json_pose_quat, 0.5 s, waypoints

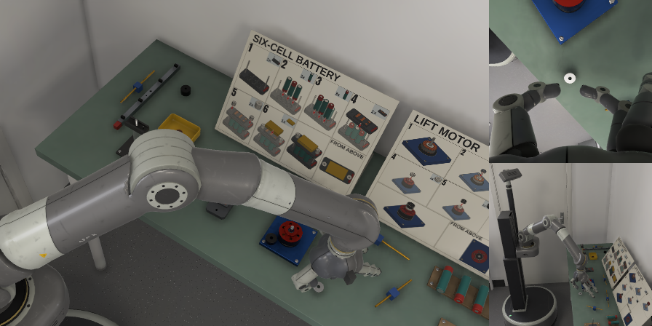R 496 -514 855, 0 0 -100, 80 -61 0, 32, tips 0 -29 158, 30 125 157, 0 26 160, -30 125 157. Camera -72 -502 1984, 54 22 -81, 50 -86 10
{"arm": {"position": [0.496, -0.514, 0.855], "rotation": [0.000, -0.896, -0.444, -0.001], "gripper": 0.032, "thumb": [0.000, -0.029, 0.158], "index": [0.030, 0.125, 0.157], "middle": [0.000, 0.026, 0.160], "ring": [-0.030, 0.125, 0.157]}}

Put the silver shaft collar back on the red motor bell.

{"arm": {"position": [0.496, -0.515, 0.814], "rotation": [0.000, -0.897, -0.442, 0.000], "gripper": 0.033}}
